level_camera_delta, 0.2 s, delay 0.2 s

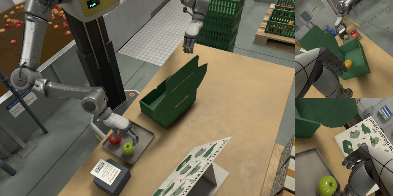R -184 892 549, 1 97 -23, 96 -8 -28, 78, tips 11 4 134, 25 98 135, 6 98 136, -11 99 132. L 154 784 1037, -3 100 -6, 44 7 89, 43, tips 14 -21 134, 25 -81 136, 6 -80 135, -12 -81 131. Base. Camera 1812, -7 75 66, 100 10 0

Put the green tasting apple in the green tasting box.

R499520497499501500501t500500500i500500500m500500500r500500500 L500500500500500500501t500500500i500500500m500500500r500500500 B500500500
